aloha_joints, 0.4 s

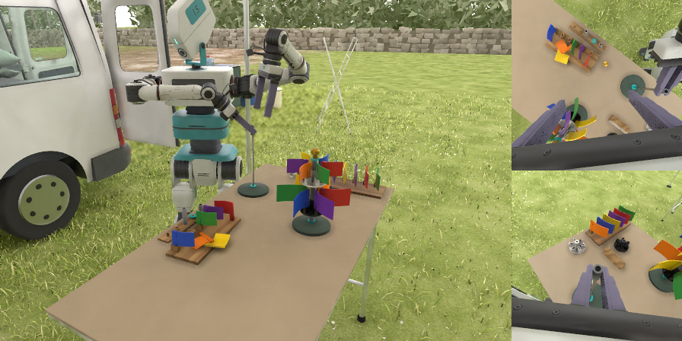R joints 94 -6 -89 91 -75 46 -15, 280 288 1074, -22 68 -70, 95 32 1, 16. L joints 119 55 -87 77 -70 111 -40, 481 345 1216, 7 -19 -98, -93 -36 0, 128. Torso joints 403. Base. Camera 1844 446 1527, -92 -9 -38, -9 100 -1
[2.070, 0.967, -1.522, 1.343, -1.228, 1.931, -0.705, 1.00, 1.648, -0.112, -1.550, 1.585, -1.309, 0.808, -0.269, 0.13, 0.403, 0.000, 0.000, 0.000]

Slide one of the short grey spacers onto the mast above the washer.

[2.070, 0.967, -1.522, 1.343, -1.228, 1.931, -0.705, 1.00, 1.533, -0.118, -1.667, 1.578, -1.403, 0.708, -0.297, 0.00, 0.403, 0.000, 0.000, 0.000]
